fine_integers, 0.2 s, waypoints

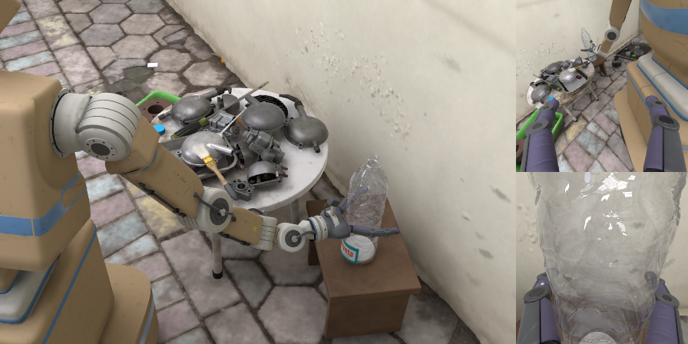R 368 -786 24, 50 -86 0, -86 -50 0, 126, tips 0 -75 146, 0 74 146. L 285 108 246, -2 -89 -45, -98 12 -19, 126, tips 0 75 146, 0 -74 147. Camera -688 -665 1112, 72 12 -68, 15 -99 -1
36813,-78608,2372,15875,-9110,15815,12610,0,-7457,14582,0,7384,14649,28472,10792,24579,13749,-17463,10497,12610,0,7458,14601,0,-7410,14652

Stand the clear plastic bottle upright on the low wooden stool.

36803,-78609,2366,15872,-9107,15812,12610,0,-7524,14548,0,7373,14657,28488,10792,24571,13751,-17462,10494,12610,0,7458,14600,0,-7410,14652
